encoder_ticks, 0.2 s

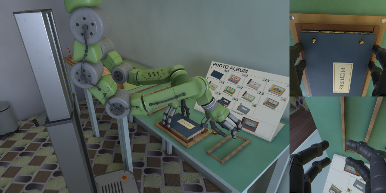R joints 19 -14 39 84 152 85 25, 562 -379 106, 55 -25 -80, -24 87 -43, 30, tips 18 -23 147, 18 23 147, -18 23 147, -18 -23 146. L joints -42 19 12 71 135 127 17, 438 -123 35, 0 0 -100, 94 34 0, 124, tips 18 70 147, 18 -71 147, -18 -71 147, -18 69 147. Torso joints 799. Base. Camera 68 -895 611, 23 86 -46, 96 -28 -5
2266,1883,2491,3005,3783,3011,2329,30,18,-23,147,18,23,147,-18,23,147,-18,-23,146,1572,2269,2179,2853,3582,3495,2237,124,18,70,147,18,-71,147,-18,-71,147,-18,69,147,799,0,0,2048

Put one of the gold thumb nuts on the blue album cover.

2213,1955,2496,2936,3694,3158,2562,30,18,-23,147,18,23,147,-18,23,147,-18,-23,147,1571,2267,2184,2856,3577,3503,2232,126,18,73,147,18,-71,147,-18,-72,147,-18,71,147,799,0,0,2048
